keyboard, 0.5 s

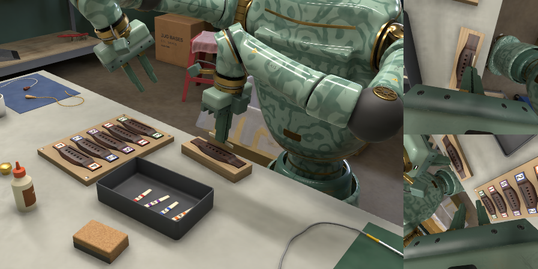R -115 330 840, 40 89 23, -77 46 -44, 24. L 54 440 803, -7 99 8, 69 -1 73, 2. Camera 507, 1 48 88, 100 -2 0

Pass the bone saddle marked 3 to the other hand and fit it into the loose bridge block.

L> a2 f11 s2 x2
